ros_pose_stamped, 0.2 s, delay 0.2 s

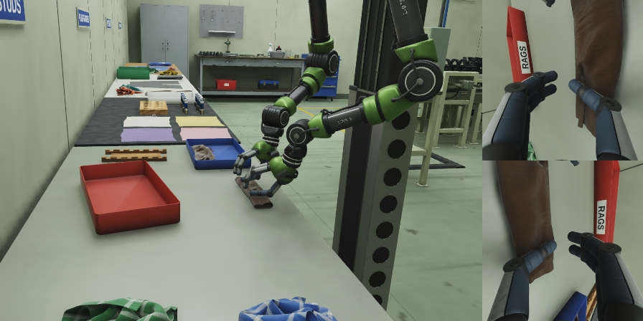R 328 -64 862, 75 31 -58, 58 10 81, 17, tips 0 -18 145, 12 16 147, -12 17 147. L 327 67 863, 75 -31 -58, -58 11 -81, 17, tips 0 18 146, 12 -16 147, -12 -16 147. Base. Camera 637 1257 1316, -22 -93 -29, -98 21 4
right_pose: {position: {x: 0.3277, y: -0.0644, z: 0.8619}, orientation: {x: 0.543, y: 0.704, z: 0.397, w: 0.230}}
right_gripper: {position: 0.0172}
right_thumb: {thumb_x: 0.0000, thumb_y: -0.0179, thumb_z: 0.1451}
right_index: {index_x: 0.0115, index_y: 0.0162, index_z: 0.1466}
right_middle: {middle_x: -0.0115, middle_y: 0.0166, middle_z: 0.1465}
left_pose: {position: {x: 0.3268, y: 0.0672, z: 0.8632}, orientation: {x: -0.538, y: 0.708, z: -0.395, w: 0.230}}
left_gripper: {position: 0.0172}
left_thumb: {thumb_x: 0.0000, thumb_y: 0.0180, thumb_z: 0.1457}
left_index: {index_x: 0.0115, index_y: -0.0162, index_z: 0.1470}
left_middle: {middle_x: -0.0115, middle_y: -0.0163, middle_z: 0.1470}
base: {forward: 0.0000, left: 0.0000, turn_left: 0.000}

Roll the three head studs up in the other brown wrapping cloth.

right_pose: {position: {x: 0.3178, y: -0.0661, z: 0.8598}, orientation: {x: 0.543, y: 0.704, z: 0.396, w: 0.230}}
right_gripper: {position: 0.0247}
right_thumb: {thumb_x: 0.0000, thumb_y: -0.0248, thumb_z: 0.1465}
right_index: {index_x: 0.0115, index_y: 0.0159, index_z: 0.1467}
right_middle: {middle_x: -0.0115, middle_y: 0.0161, middle_z: 0.1468}
left_pose: {position: {x: 0.3167, y: 0.0684, z: 0.8619}, orientation: {x: -0.537, y: 0.708, z: -0.396, w: 0.231}}
left_gripper: {position: 0.0223}
left_thumb: {thumb_x: 0.0000, thumb_y: 0.0228, thumb_z: 0.1468}
left_index: {index_x: 0.0115, index_y: -0.0161, index_z: 0.1471}
left_middle: {middle_x: -0.0115, middle_y: -0.0162, middle_z: 0.1470}
base: {forward: 0.0001, left: -0.0001, turn_left: 0.000}
